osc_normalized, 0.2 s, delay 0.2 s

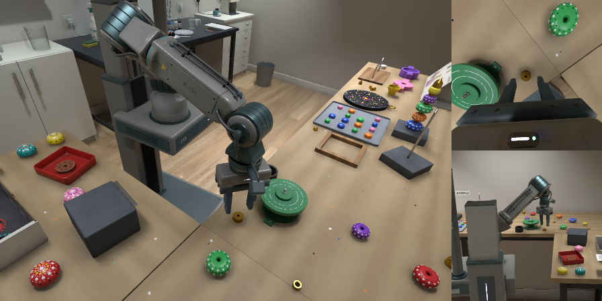R 530 -338 51, 0 -1 -100, -71 -70 0, 44. Camera 675 -731 525, -35 72 -60, 88 47 6

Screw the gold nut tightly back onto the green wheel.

[0.002, 0.011, -0.129, 0.000, 0.000, 0.000, 0.20]
